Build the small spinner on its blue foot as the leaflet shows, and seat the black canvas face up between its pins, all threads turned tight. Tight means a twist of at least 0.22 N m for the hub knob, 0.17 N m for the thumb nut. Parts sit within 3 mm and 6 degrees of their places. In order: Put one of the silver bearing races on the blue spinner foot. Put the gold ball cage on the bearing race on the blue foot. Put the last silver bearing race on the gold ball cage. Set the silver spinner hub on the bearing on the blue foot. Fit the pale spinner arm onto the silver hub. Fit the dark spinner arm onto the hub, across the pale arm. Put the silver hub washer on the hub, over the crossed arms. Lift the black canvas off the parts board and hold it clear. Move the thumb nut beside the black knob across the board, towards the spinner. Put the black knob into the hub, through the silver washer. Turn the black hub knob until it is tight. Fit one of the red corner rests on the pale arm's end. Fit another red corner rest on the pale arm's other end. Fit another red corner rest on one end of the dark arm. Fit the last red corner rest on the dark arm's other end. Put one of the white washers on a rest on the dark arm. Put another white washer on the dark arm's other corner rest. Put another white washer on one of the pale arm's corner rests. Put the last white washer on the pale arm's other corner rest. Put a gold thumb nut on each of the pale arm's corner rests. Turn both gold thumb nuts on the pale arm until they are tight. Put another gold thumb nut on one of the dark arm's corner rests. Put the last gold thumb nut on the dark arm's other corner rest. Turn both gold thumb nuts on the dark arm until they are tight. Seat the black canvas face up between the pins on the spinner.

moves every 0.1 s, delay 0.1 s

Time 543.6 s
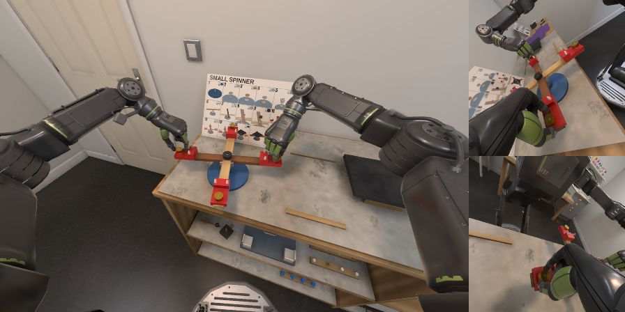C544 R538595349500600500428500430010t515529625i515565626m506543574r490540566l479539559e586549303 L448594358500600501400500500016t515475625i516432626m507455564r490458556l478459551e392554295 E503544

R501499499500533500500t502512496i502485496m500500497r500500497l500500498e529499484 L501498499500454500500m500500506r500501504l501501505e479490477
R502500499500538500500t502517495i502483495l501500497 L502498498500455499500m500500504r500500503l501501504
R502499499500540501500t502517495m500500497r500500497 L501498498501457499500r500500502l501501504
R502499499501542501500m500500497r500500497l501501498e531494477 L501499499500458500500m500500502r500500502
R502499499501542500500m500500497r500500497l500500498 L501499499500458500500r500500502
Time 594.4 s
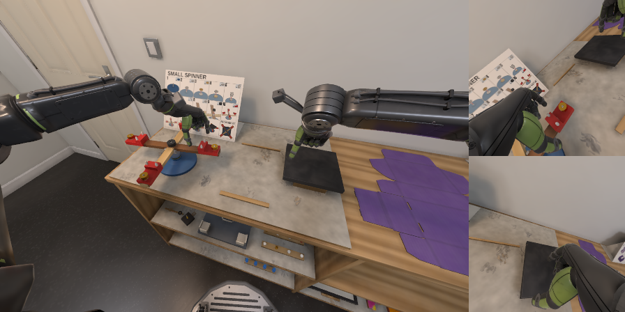C544 R554583346489599510566500575052t515502625i515594626m506544575r490540566l479539560e606528285 L470582362513599492442501418049t515497625i515410625m506456575r490460566l478461559e392537293 E503544

R546504498510490513500i500498499r500500501 L557504504492492487500t500489500i500510501m500500497r500500498l501500499e531503523
R546507498509490514500i500503499m500500501r500500501l500500501 L556506503492491486500t500499500i500501500m500500499r500501500l501500501e530507521
R546509499509489514500t500509499i500493500m500500499r500500498l500500499 L555508503492491485500t500503500i500498500m500500501r500500501e529511519
R545512500508489514500t500500499i500499500m500500501r500500499l500500501 L554510504493492485500t500505500r500500501e531511518
R544515500508490514500t500506500i500491500m500500499r500500499l500500499 L553514503494492485500m500500501
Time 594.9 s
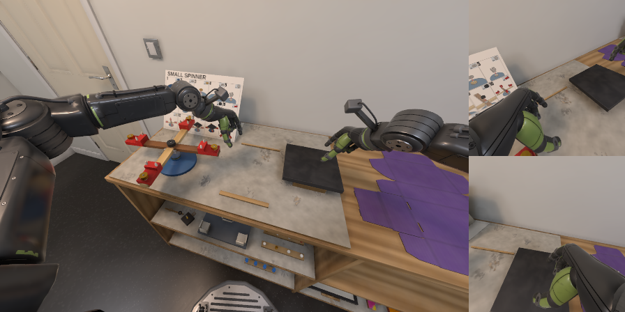C543 R578587346462590521550500587041t515509625i515587626m506544573r490540565l479539559e629544255 L502585364540590480456500410045t515494625i515412626m506456574r490460566l479461560e409539306 E503544

R542517500507490514500t500495500i500503500m500500501r500500501l500500501 L552517503494492486500i500499500
R538520499506491513500t500496500 L548520502495493487500
R533521500505493511500 L544521502496494488500e531516510
R530525500504494509500 L541526502497494490500
R526527500504494508500 L537530502498495492500
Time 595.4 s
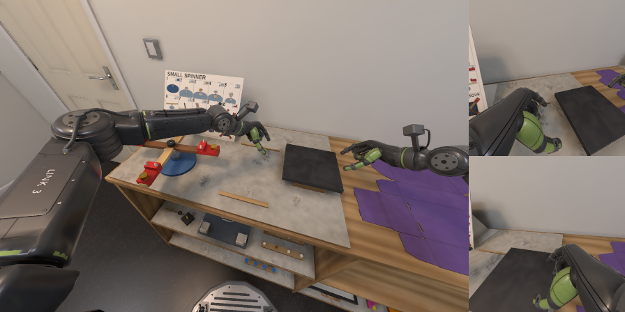C543 R599598346438575522535501594046t515505624i515589626m506544574r490540566l478539560e633553238 L531596366562575478467500406047t515496625i515411626m506456575r490460566l479461560e426548313 E503544

R520525500503496505500 L531529501499497495500
R512518500 L521523501
R505510499 L510513500
L502504499
hold
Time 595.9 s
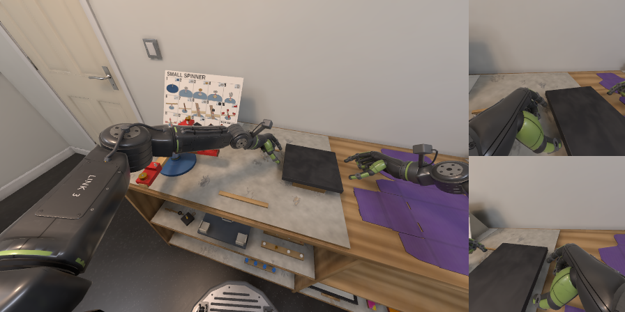C544 R607609346433571522531500595046t515505624i515589626m506544574r490540566l478539560e632555239 L543608367567571479471500404047t515496625i515411626m506456575r490460566l479461560e439557315 E503544

hold
hold
hold
L498499499
R498498499 L497499500
R497498499
